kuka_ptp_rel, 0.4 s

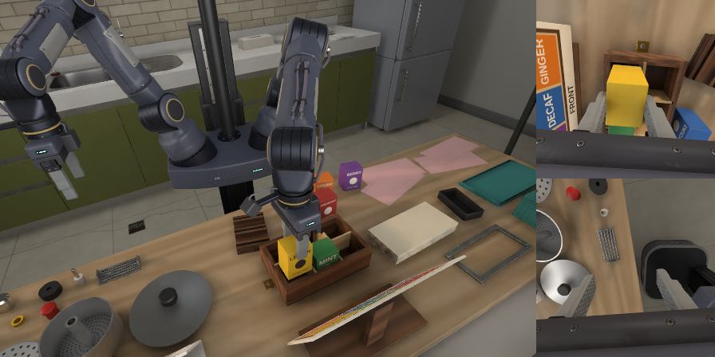R joints 37 4 21 99 -22 72 -105, 375 -382 252, 1 0 -100, -100 -8 -1, 76. L joints -20 58 -3 57 -17 72 -55, 601 46 141, 0 0 -100, -98 -17 0, 44. Torso joints 476. Base. Camera 983 -80 599, -79 17 -58, 26 96 -7

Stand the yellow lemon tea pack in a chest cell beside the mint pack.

R: PTP_REL {A1 0.03, A2 0.03, A3 -0.03, A4 0.17, A5 -0.03, A6 -0.21, A7 0.03}
L: PTP_REL {A1 0.34, A2 3.15, A3 -2.23, A4 2.48, A5 1.36, A6 -6.01, A7 -0.43}
L: GRIP(34.6)
SET_torso({t1 1.2})
